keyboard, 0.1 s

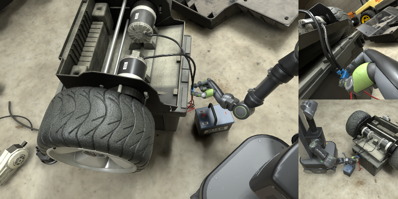R 102 864 504, -97 26 6, 5 -4 100, 10, tips 17 30 113, 20 61 112, 7 50 62, -13 48 55, -26 46 51. Camera 1119, -9 88 47, 99 10 0

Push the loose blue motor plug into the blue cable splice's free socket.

> d4 w2 k1 q2 l1 x10
